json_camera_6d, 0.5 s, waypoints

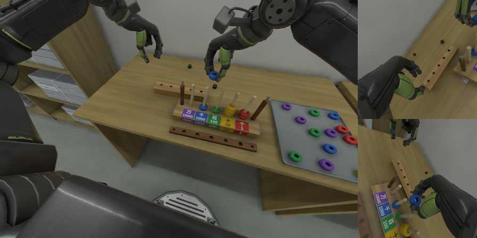R 113 -145 407, -1 61 79, -40 -73 55, 28, tips 15 24 124, 24 66 125, 7 68 125, -10 43 56, -22 42 51. L -99 -229 467, 2 61 79, -66 60 -45, 32, tips 15 -23 124, 24 -70 125, 6 -71 126, -10 -40 66, -21 -40 59. Base. Camera 1224, 0 -62 -78
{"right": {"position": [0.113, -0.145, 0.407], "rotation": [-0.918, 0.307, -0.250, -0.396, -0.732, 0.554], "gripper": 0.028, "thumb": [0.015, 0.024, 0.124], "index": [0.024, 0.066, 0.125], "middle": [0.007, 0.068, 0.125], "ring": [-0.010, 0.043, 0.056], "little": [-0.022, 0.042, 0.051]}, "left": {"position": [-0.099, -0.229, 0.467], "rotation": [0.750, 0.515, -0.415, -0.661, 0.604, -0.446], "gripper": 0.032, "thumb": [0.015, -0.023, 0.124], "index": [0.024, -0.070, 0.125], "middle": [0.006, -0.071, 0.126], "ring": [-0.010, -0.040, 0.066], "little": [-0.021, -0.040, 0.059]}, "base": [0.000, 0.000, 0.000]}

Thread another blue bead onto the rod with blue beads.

{"right": {"position": [0.101, -0.145, 0.406], "rotation": [-0.918, 0.306, -0.251, -0.396, -0.734, 0.552], "gripper": 0.013, "thumb": [0.016, 0.039, 0.120], "index": [0.023, 0.059, 0.124], "middle": [0.006, 0.060, 0.122], "ring": [-0.010, 0.043, 0.056], "little": [-0.021, 0.042, 0.051]}, "left": {"position": [-0.098, -0.229, 0.466], "rotation": [0.749, 0.516, -0.417, -0.663, 0.605, -0.442], "gripper": 0.032, "thumb": [0.015, -0.023, 0.124], "index": [0.024, -0.071, 0.125], "middle": [0.006, -0.071, 0.126], "ring": [-0.010, -0.040, 0.066], "little": [-0.021, -0.040, 0.059]}, "base": [0.000, 0.000, 0.000]}
